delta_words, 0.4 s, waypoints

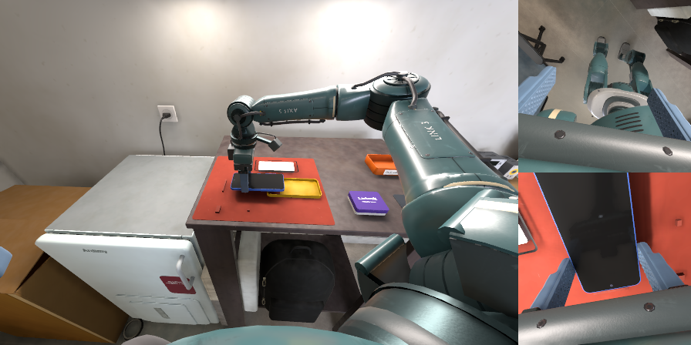R -39 360 436, 0 100 0, -4 0 -100, 75. L -236 122 31, 0 100 0, 86 0 51, 110. Base. Head -30 38. Camera 400, 0 61 79, 100 0 0

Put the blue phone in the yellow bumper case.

R right 89 down 1 away 1 tipaway 0 close 20 L right 0 B500500500 E501500
